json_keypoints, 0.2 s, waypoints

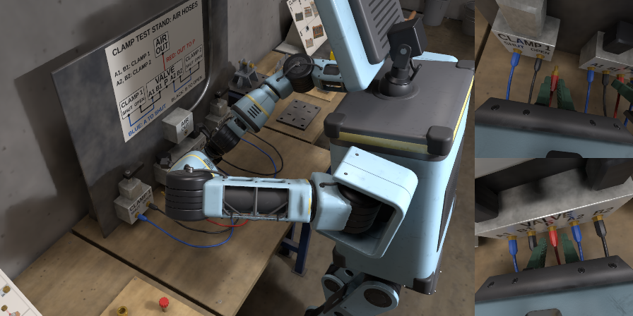R 605 6 72, 59 1 -80, 0 -100 -1, 30. L 569 190 105, 59 -1 -81, 0 -100 1, 14. Base. Camera -71 878 1082, 38 -64 -67, -86 -51 1
{"right": {"points": [533.5, 5.5, 168.5, 604.8, 31.2, 72.2, 604.6, -18.5, 71.6]}, "left": {"points": [498.0, 191.1, 202.1, 569.0, 172.9, 105.6, 569.0, 206.6, 105.1]}, "base": [0.0, 0.0, 0.000]}

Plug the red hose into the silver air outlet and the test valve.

{"right": {"points": [530.2, 5.2, 173.0, 601.5, 31.0, 76.7, 601.3, -18.8, 76.1]}, "left": {"points": [495.5, 191.4, 206.1, 566.5, 179.8, 109.5, 566.5, 200.1, 109.2]}, "base": [-0.2, 0.0, 0.000]}
